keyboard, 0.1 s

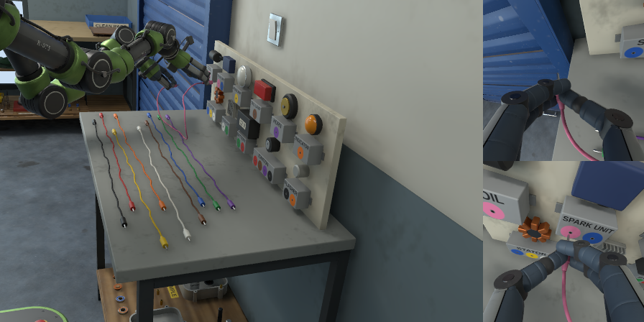R -84 401 1598, 77 58 28, 52 -31 -80, 0, tips 0 -4 142, 12 1 143, -12 12 147. L -211 466 1735, 57 57 59, 44 40 -80, 0, tips 0 3 141, 12 -1 144, -12 -13 147. Base. Camera 580, 4 39 92, 100 -9 0

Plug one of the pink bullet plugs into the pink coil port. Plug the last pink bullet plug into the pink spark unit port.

R> d1 e1 j1
